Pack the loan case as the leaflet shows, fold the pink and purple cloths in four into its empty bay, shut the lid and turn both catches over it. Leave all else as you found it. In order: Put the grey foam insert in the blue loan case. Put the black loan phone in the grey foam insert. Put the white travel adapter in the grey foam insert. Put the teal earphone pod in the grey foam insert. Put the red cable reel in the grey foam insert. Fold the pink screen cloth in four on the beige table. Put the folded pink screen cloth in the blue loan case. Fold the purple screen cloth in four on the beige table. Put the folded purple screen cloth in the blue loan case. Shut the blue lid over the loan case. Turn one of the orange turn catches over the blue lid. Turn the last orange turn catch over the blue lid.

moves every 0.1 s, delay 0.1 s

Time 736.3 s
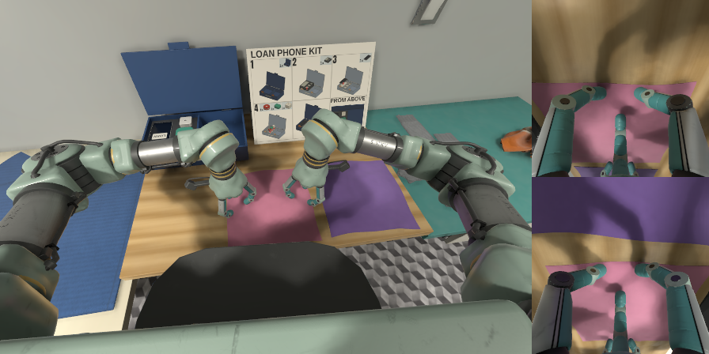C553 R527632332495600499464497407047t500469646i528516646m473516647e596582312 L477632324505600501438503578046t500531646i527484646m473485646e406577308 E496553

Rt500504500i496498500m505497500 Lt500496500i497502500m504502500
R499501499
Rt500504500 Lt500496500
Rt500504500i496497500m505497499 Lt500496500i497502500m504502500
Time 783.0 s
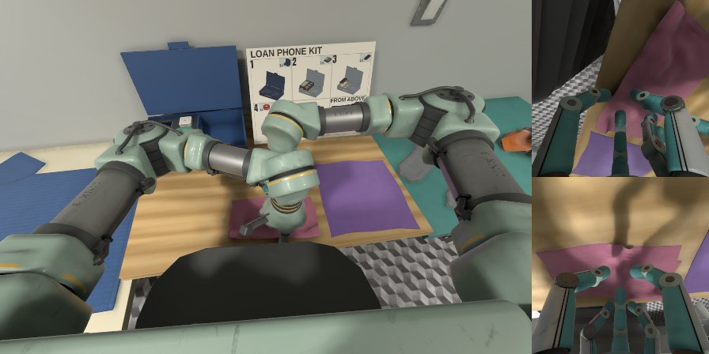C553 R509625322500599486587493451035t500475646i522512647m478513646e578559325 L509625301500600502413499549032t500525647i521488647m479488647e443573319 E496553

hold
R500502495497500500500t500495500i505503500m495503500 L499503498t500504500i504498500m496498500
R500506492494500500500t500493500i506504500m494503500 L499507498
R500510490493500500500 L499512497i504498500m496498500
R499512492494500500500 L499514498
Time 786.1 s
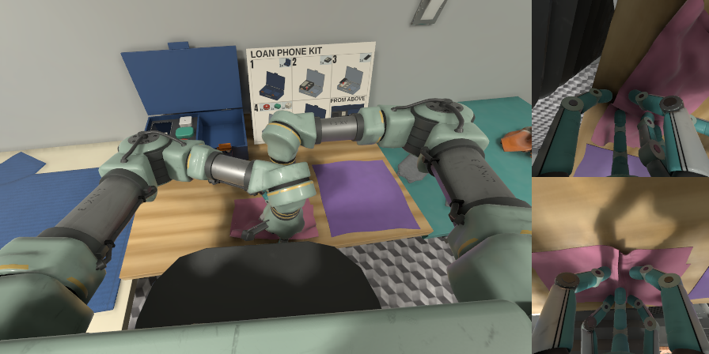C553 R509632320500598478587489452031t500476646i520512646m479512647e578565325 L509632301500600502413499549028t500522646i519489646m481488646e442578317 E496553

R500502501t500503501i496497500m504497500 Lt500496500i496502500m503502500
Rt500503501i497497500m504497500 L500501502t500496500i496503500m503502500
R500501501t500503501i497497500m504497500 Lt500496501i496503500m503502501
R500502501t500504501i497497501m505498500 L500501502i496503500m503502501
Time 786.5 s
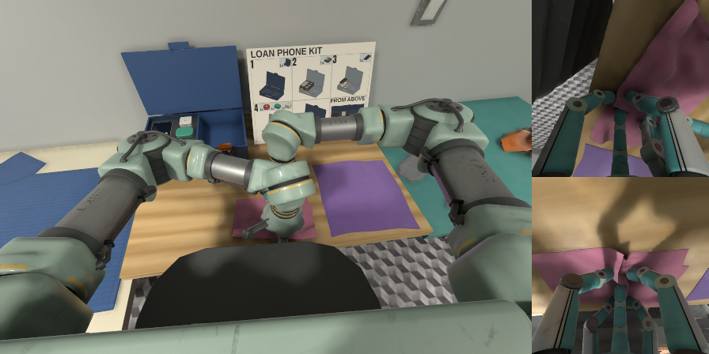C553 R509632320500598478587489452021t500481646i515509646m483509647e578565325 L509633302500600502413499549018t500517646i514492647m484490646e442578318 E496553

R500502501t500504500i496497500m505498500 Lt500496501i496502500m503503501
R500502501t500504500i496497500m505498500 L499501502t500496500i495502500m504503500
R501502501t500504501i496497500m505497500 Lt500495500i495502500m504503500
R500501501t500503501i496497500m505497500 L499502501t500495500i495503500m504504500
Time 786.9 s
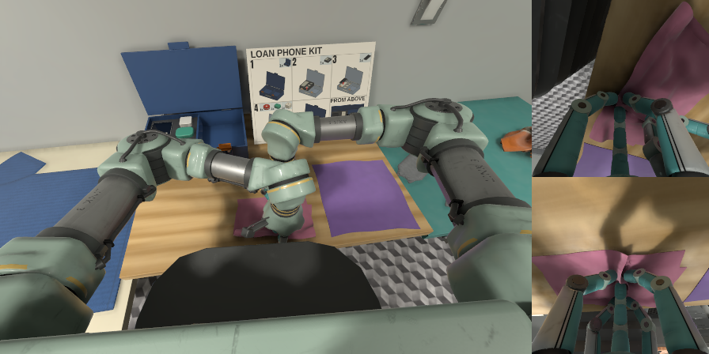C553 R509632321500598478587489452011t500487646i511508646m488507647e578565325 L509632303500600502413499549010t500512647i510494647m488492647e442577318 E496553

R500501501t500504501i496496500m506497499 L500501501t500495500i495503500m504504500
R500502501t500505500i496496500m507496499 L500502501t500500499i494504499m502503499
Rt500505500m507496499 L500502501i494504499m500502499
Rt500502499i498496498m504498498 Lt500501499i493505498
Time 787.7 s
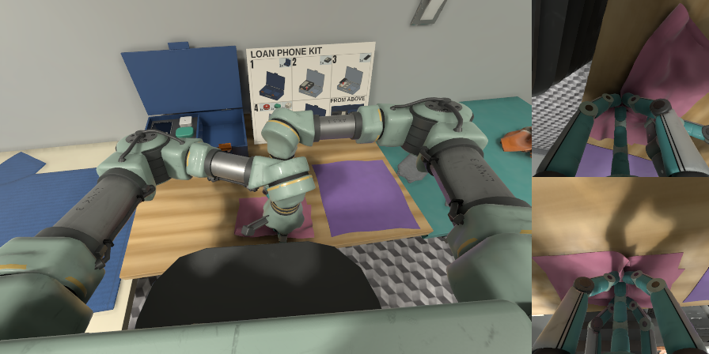C553 R509632322500597478587489452003t500492647i507508648m491505648e577565325 L509632304500600502413499549002t500511646i505497647m490495647e441577318 E496553

Lt500468476
Ri461474458 Li462522458m537521462
hold
R501498499 L499499498m537521463
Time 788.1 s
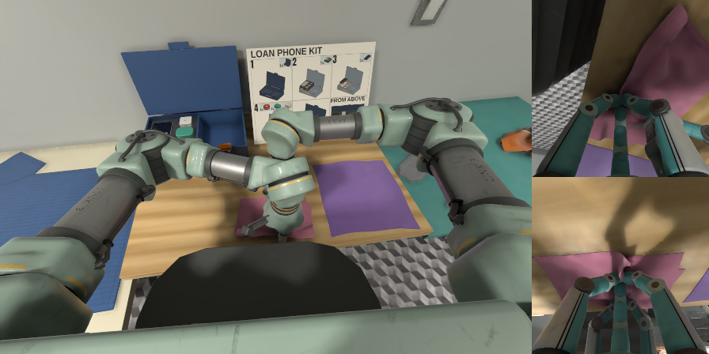C553 R509632322500597477587489452002t500493646i507508647m491505648e577565325 L509632304500600502413499549001t500509646i505497647m491495646e441577318 E496553

R501492499 L499497498
R501487499 L500495498
R500484500t500532475 L500494498
R499486499
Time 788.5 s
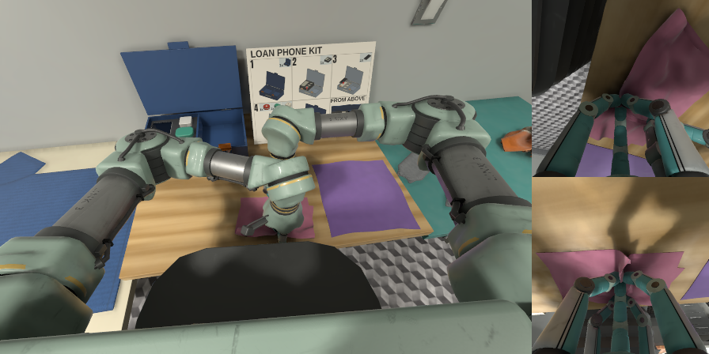C553 R509630321500597478587489452002t500493646i507508648m492505648e578563325 L509632303500600502413499549001t500509646i505497647m491495646e441577317 E496553

hold
hold
hold
R499491502 L499488501
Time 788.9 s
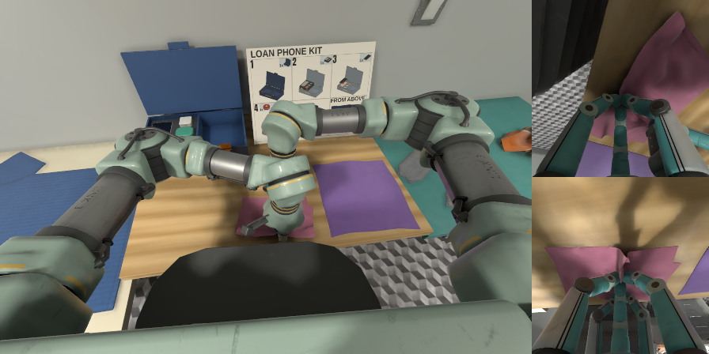C553 R509627321500597477587489452002t500493646i507508647m492505648e578562325 L509631303500600503413499549001t500509646i505497647m491495646e442576318 E496553

R499485505 L499477503
R499480507 L500469505
R499481507 L500471504
R500486504 L500479502
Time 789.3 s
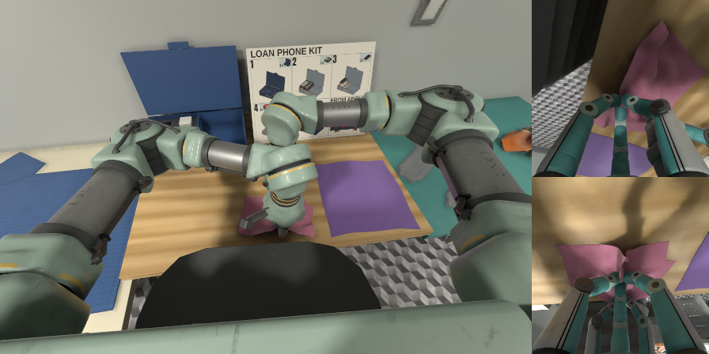C553 R509623323500597477587489452002t500493646i507508647m492505648e578559325 L509624305500600502413499549001t500509646i505497647m491495646e441572319 E496553

hold
R500497501
hold
hold
hold
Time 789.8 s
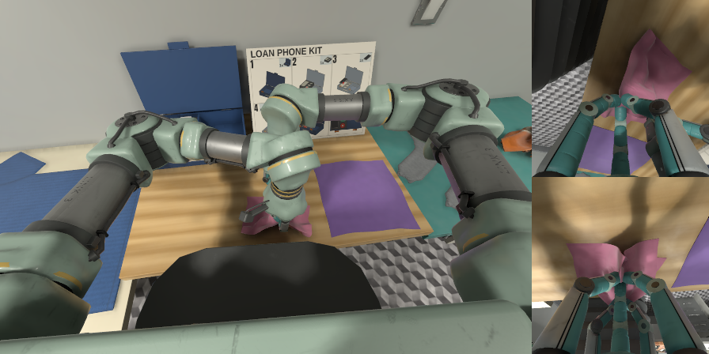C553 R509620324500597477587489452002t500493646i507508647m492505648e578557325 L509620305500600502413499549001t500510646i505497647m491496646e442569320 E496553

R501486500501504500500 L498485498500504500500
R502471499501508500500 L496470498500508500500
R504455499501513500500 L495455499500513500500
R503448499500517500500 L492448500500517501500
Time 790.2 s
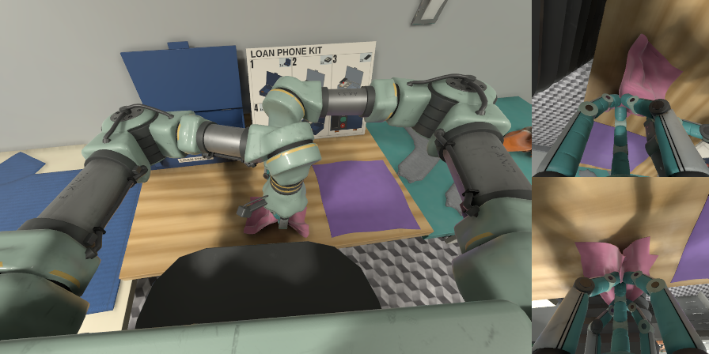C553 R509615324499597478585489448002t500493646i507508647m492505648e579555325 L509615305500600502415499553001t500510646i505497647m491496646e442566320 E496553

R498448503500523500500 L483447505500523501500
R491452507501528501500 L472452511501528501500
R481465513501533501500m541477457 L460465519501533501500
R473478517502535501500 L452479525502535501500
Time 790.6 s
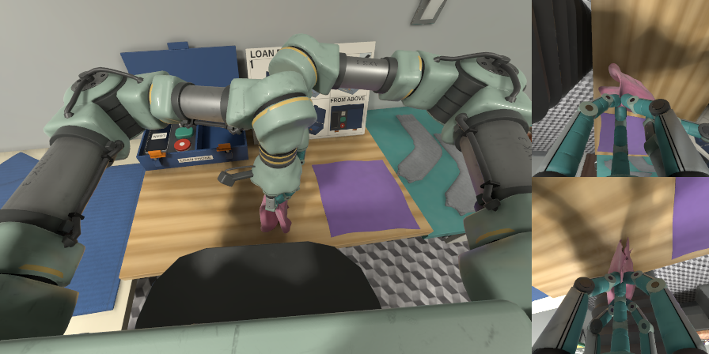C553 R508599325492598479568490427002t500494646i507508647m492504648e581547325 L503598308500600502433498574001t500509646i505497647m491496646e437551321 E496553

R467490518502536501500 L447490530502536502500
R464496519502537502500 L445497532502536502500
R463500518502537502500m541478458 L445499533502537502500
R463501517502537502500 L446500534502537502500
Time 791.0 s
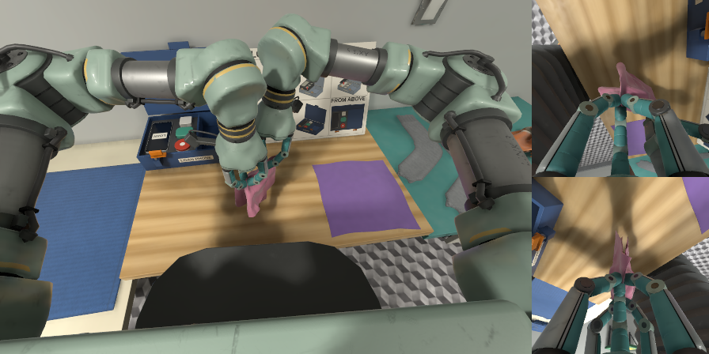C553 R498595332484598486532492406001t500494645i505509647m491504647e576547326 L486595318500600504469496595001t500509646i505497647m492496646e419541317 E496553

R462501516503536502500e468513506 L447500535503537503500
R461501516503536502500e468514505 L447500536503537503500
R460502519503535502500 L449501539503535503500
R462503524504533503500 L453502544504533502500
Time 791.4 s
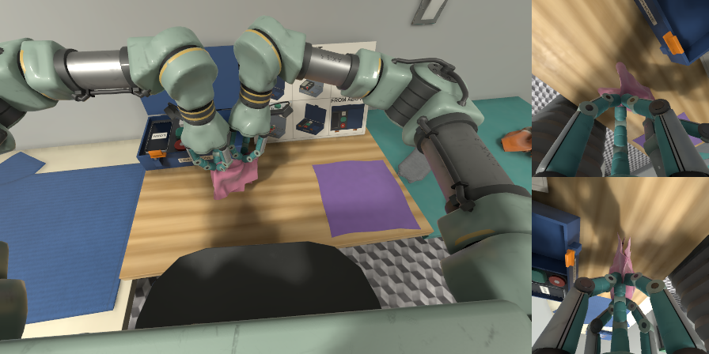C553 R484595338478598497490495401001t500494645i505509647m491504647e566551328 L468595331500600507511493599001t500509646i506497647m492496646e402537309 E496553

R470507534505524502500t500531476 L464506548505524502500
R479510542506515502500 L476509551506515502500
R488513549507507501500 L486512552506507502500
R494515550507502501500 L492514552507503502500
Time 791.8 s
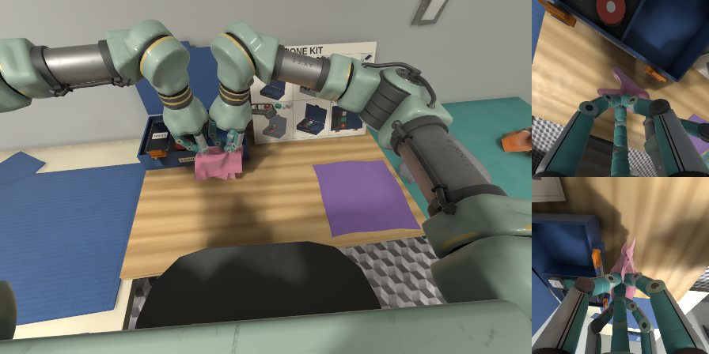C553 R474598350476597508464499407001t500494645i505509647m492504647e556553329 L456598347501599512537489592001t500509646i506497647m492496646e395536305 E496553

R496516549507500501500 L494515549507501502500
R497518545507500501500 L495517545508500502500
R497520540507500501500 L495520540508500502500
R497522536507500501500 L496522536508500501500
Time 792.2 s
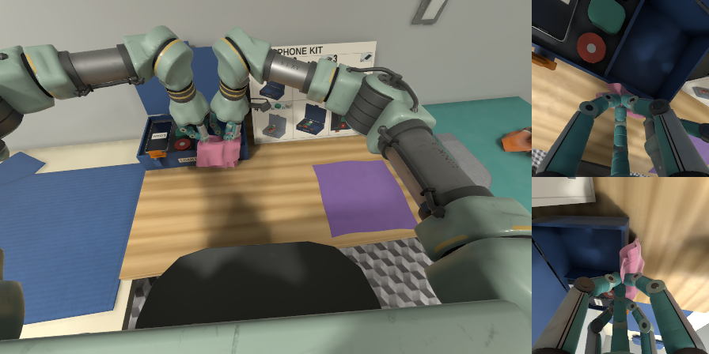C553 R471604367475596516463505407001t500494645i505509647m492504647e550556328 L453603364499598519538483591001t500509646i506497647m492496646e399539307 E496553

R498523534507499500500 L496523533507500501500
R498523533507500500500 L497522532507499501500
R499521532507500500500 L497520532506499501500
R499519531506500501500 L498518531506500501500
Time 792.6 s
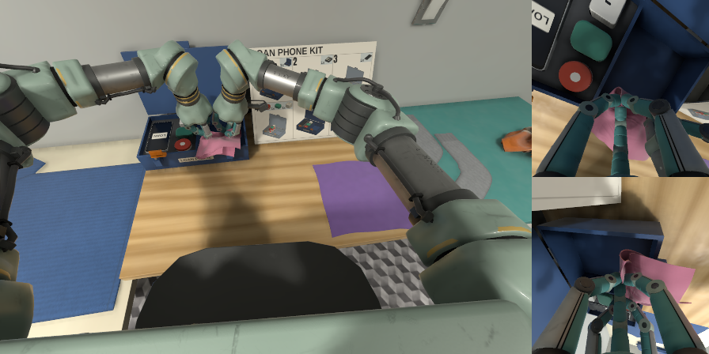C553 R469611379474594522463512408001t500494645i505509647m491504647e545560328 L451611376498596526539476589001t500509646i506497647m492496646e402545310 E496553

R499516531506499501500 L497516530506500501500
R499514531506500501500 L497514529506500501500
R499513530505500500500 L497512529505500501500
R499511529505500500500 L498511529505500501500
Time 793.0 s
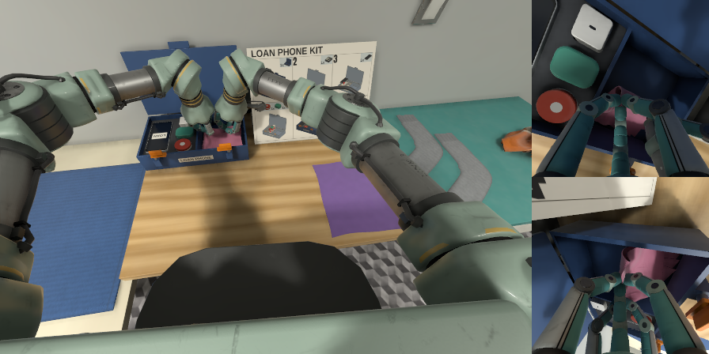C553 R467617390473592528463517409001t500494645i505509647m491504647e538563326 L449617387497595532539472588001t500509646i505497647m492496646e407550313 E496553

R500509525504500500500 L498509525
R501507521504500500500 L499507520504500500500
R502506517503500500500 L500506516503499500500
R503503510 L500504511
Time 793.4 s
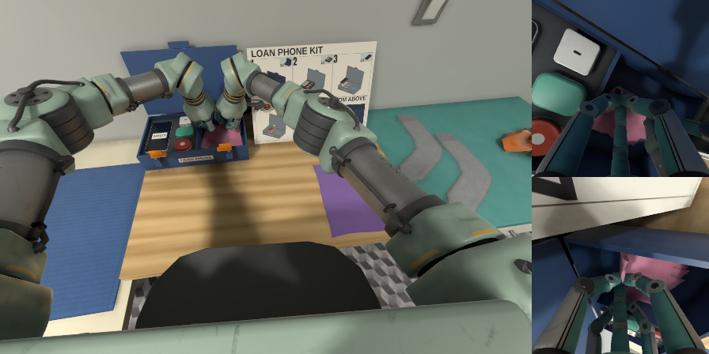C553 R466621399472591531463520409001t500494645i505509647m491504647e526563323 L448621396497593535539469586001t500509646i505497647m492496646e413554315 E496553

L501501505
hold
hold
hold
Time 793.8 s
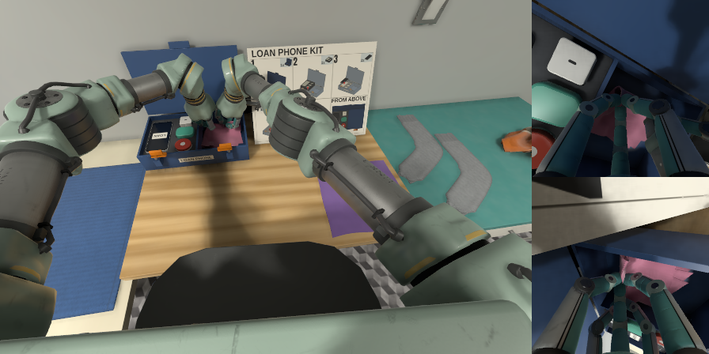C553 R466622401472590533463521410001t500494645i505509647m491504647e515560319 L448621398497593537539467586001t500509646i505497647m492496646e415556316 E496553

R505495496t500529478i465474462m539478461e506501502 L503496498t500471478i463521461m535520466
R505493495t500516488i478481478m527486477e512502504 L503493498t500482488i476513478m523513481
R505490495t500497498i499493495m505498494 L503490497t500500497i498500494m503501496
R505489494t500487501i511500499m493505499 L504489497t500509501i510493500m492495501
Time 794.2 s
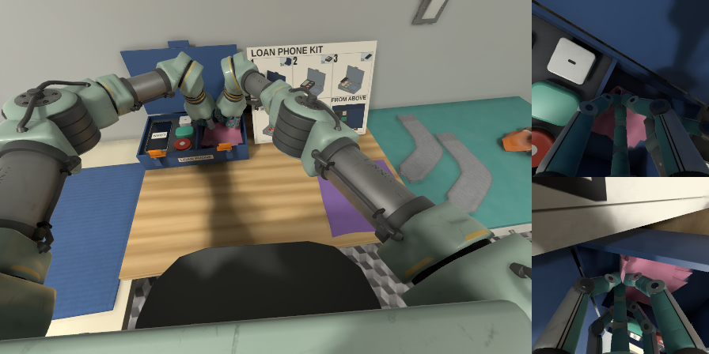C553 R466621401473590533463521410001t500494645i505509647m491504647e516560320 L448620398496593537539468586001t500510645i506497647m492495646e415555316 E496553

R506487494501500500500t500486502i513501500m491507500 L504487495t500511502i512493500m491495502
R505484491t500487503i514503502m490509502 L503485493t500510502i512492501m490494502
R507475486t500496501i506503501m495504501 L500476487t500504501i505497501m495497501
R510465480m499501500 L499467480t500499500m499499500
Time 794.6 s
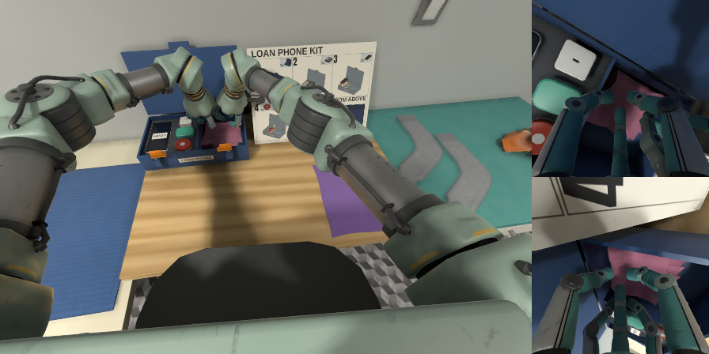C553 R467617400473590533463522410024t500479647i517509646m483510647e523561323 L448617397496593537539467586023t500520647i517490646m483490646e414553315 E496553

R514457474t500502500i498500500 L498456473t500498500m501501500
R519453469m501499500 L503453468500499500500t500499500i499501500
R530459467498500499500 L517459464498495499500
R543469467497500498500e554489505 L535471462496490497500
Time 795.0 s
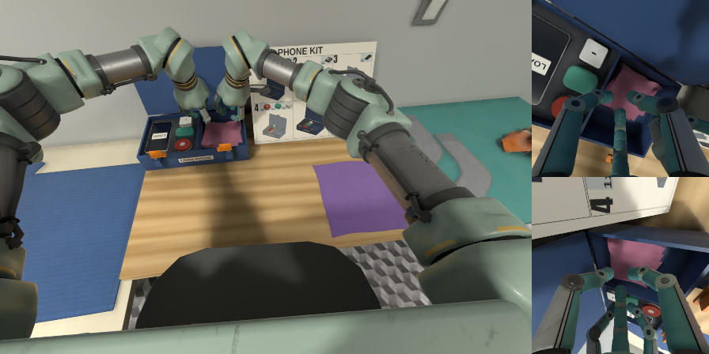C553 R471604393473590534463523410023t500481647i517509647m483510646e540557327 L448603388496593537538467586022t500519647i517490647m483490646e407544312 E496553

R555484469495500498500 L551486464494486496500
R562495472494500497500 L561497467494483495500
R566502473494501497500 L564504468493482495500
R566504474494501497500 L564505469494482495500
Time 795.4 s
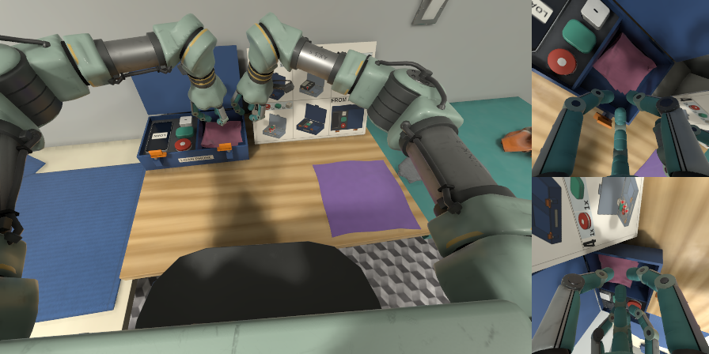C553 R489598383476592530463519409022t500481647i516509646m484510647e560554328 L464598377495595531522471593022t500519647i517490647m484491646e411539314 E496553

R565505473494501497500 L563506468493482495500
R565504473494500497500 L563505468494483495500e549511514
R565505473494500496500 L563506468494482495500
R565505474494501496500 L563506468494483495500
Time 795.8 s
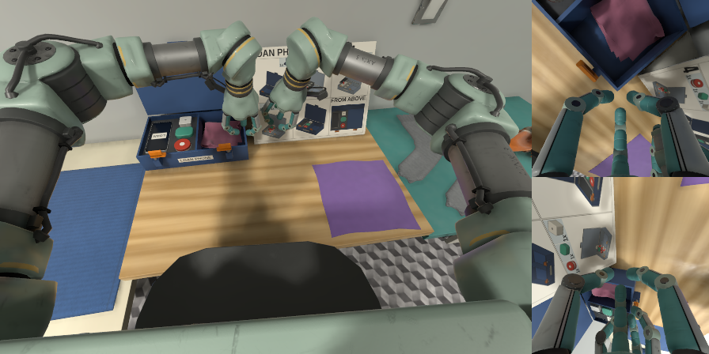C553 R511600374479595524462515409022t500481647i516509646m484510647e581554324 L486601366495597523500477597022t500519647i517490647m484491646e425540318 E496553

R564505474494501496500 L563506469494482495500
R564504475494501496500 L563506469493482495500
R564504474494501497500 L562506469493482495500
R564504475494501497500 L562506468494483495500
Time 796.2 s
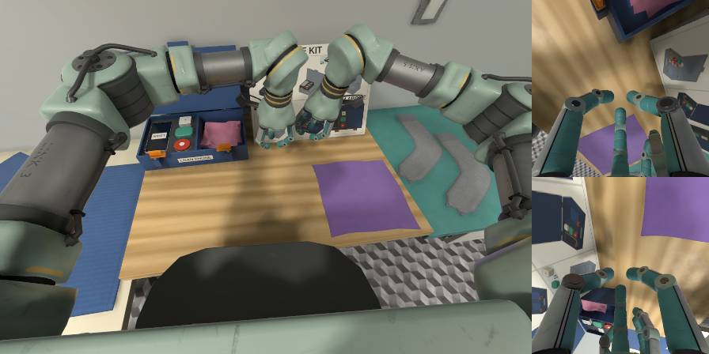C553 R533602366484597518462511408022t500481647i516509646m484510647e599553317 L507603356496599514478485596022t500519647i517490647m484491646e441543321 E496553

R563504474494501497500 L562506468494483494500
R563504474494501496500 L562505468494483494500
R563504474495501496500 L561506468494482494500
R563504474495501496500 L559508469494483495500
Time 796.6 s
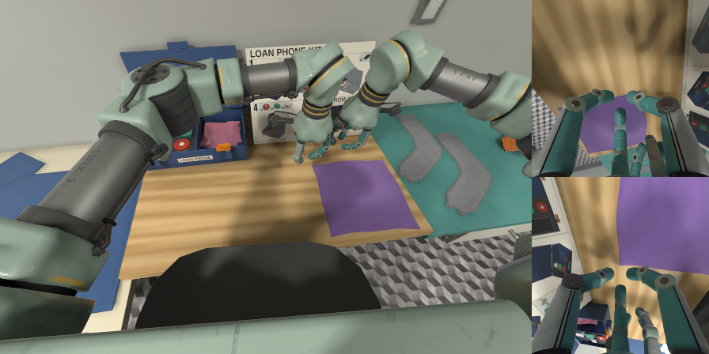C553 R555604357487598512461506408022t500481647i516509646m484510647e614553306 L528606345500600506458494591022t500519647i517490647m484491646e459548320 E496553

R564504474494501496500 L552518473495485496500
R563504475494501496500 L543528478496488496500
R564505475494501496500 L526535486498492497500e525534489
R562507476495501497500 L511534492
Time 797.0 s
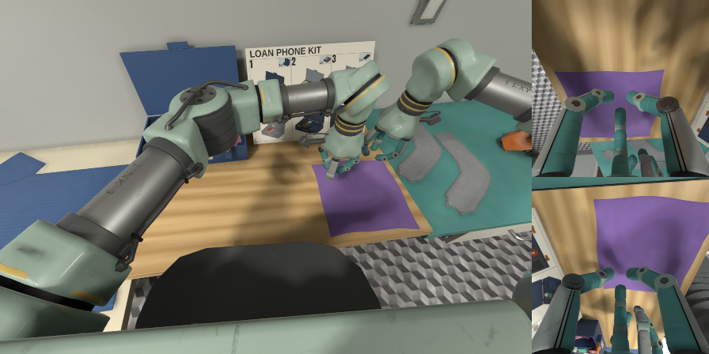C553 R577606349491599505460501408022t500481647i516509646m484510647e625551293 L546613337504600501443502582022t500519647i517490647m484491646e474554316 E496553

R554516478495501497500 L502523497
R543527481
R526534488498500498500 L498502499500500500500
R513533494
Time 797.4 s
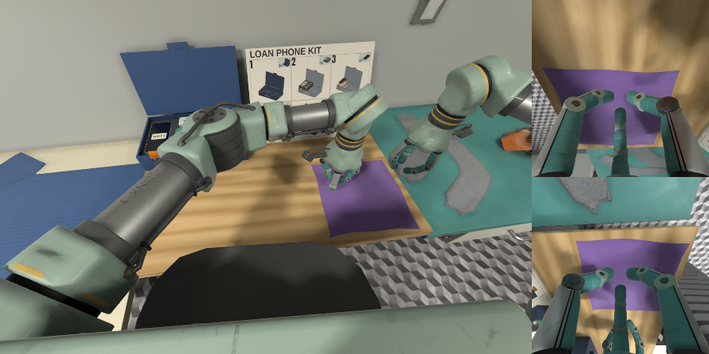C553 R595613342494600500459498409022t500481647i516509646m484510647e633552281 L548621336505600501442502581022t500519647i517490647m484491646e477562315 E496553

R503522498
R500510499
hold
hold
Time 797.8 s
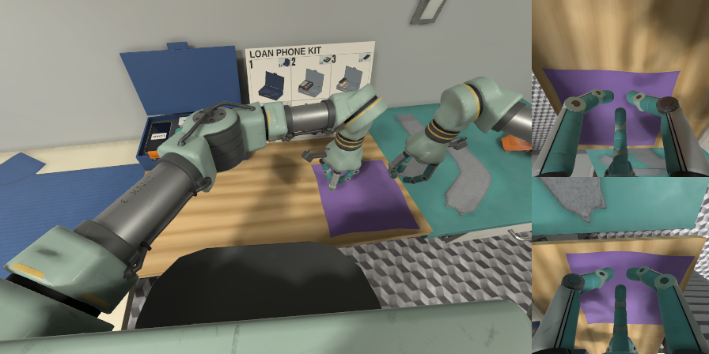C553 R597621341495600500459498409022t500481647i516509646m484510647e634555279 L548621336505600500442503581022t500519647i517490647m484491646e477562315 E496553

hold
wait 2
R498498499
hold
hold
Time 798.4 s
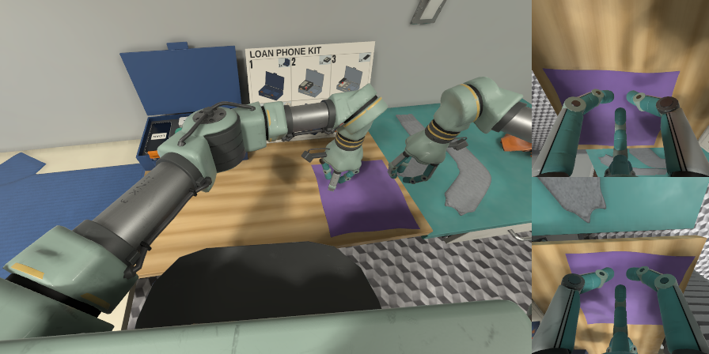C553 R597621341495600500459498409022t500481647i516509646m484510647e634555279 L548621336505600500442503581022t500519647i517490647m484491646e477562315 E496553

R498508498t500492500i507504500m493504500 L498509499t500508500i507496500m493496500
R497518497500501500500t500488500i511507500m489506500 L497518499500501500500t500513500i510494500m489494500
R497525497i510506500 L496524499t500511500m490494500
R498523498 L497522500
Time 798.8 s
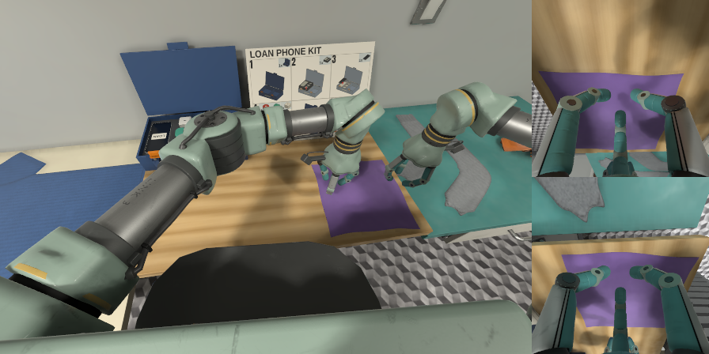C553 R597624341495600500459498409038t500472647i523513646m477513647e634556280 L547625336505600500442503581038t500528647i523487647m477487646e477564315 E496553

R499517498 L498517499
R499512498 L498513499
R499508499 L499509498
R499507499 L499507498
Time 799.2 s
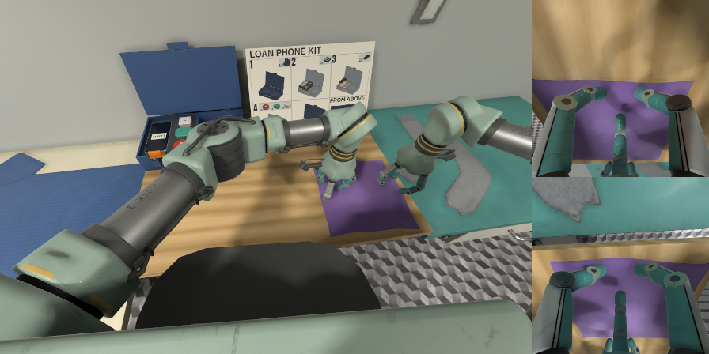C553 R597631341495600500458498409046t500469647i527516647m473516647e633559280 L547631336505600500442503582046t500531647i527485647m473484646e477568314 E496553

L499504499
R499502499
hold
L499501499i501499500
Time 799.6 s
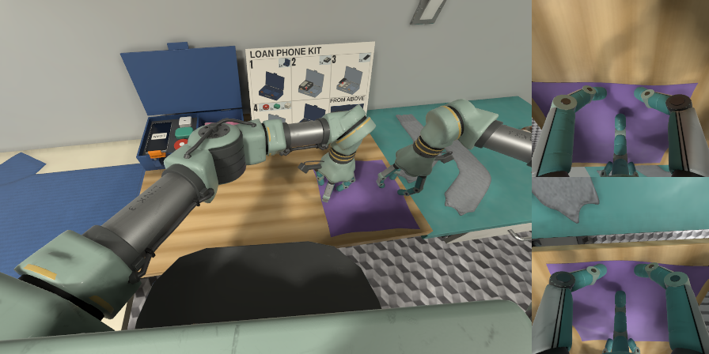C553 R597632341495600500458498409046t500469647i527516646m473516647e633560280 L547632336505600500442502582046t500531647i527485646m473484646e477569314 E496553

Rt500499500
hold
Rt500505500i497498500m504497500 Lt500495500i497502500m504502500
hold
Rt500505500i497498500m504498500 Lt500495500m504502500
Rt500505500i497498501m505498500 Lt500495500i497502501m504502500
